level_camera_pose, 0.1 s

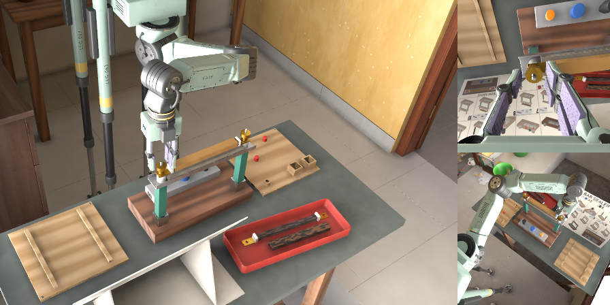R -80 898 947, 0 100 0, 88 0 47, 36. Base. Camera 1166, 7 67 74, 100 -10 0
R480725487500600500588500547036 B500500500

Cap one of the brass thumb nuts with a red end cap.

R480720487500600500588500547036
